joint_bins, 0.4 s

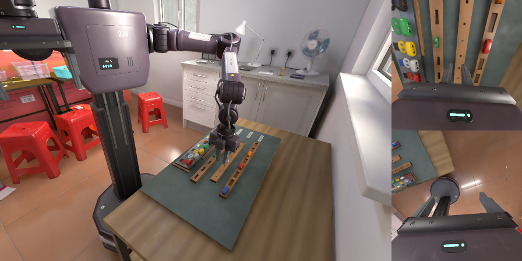R joints -9 138 37 123 -74 49 151, 373 -239 420, 0 0 -100, 0 -100 0, 110. L joints 87 41 -112 89 -66 -2 63, 495 224 69, 0 0 -100, 97 26 0, 21. Torso joints 728. Base. Camera 841 -242 536, -64 58 -50, 66 75 3

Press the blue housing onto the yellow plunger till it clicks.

128 128 128 128 128 128 128 255 122 71 134 56 122 148 118 48 128 128 128 128
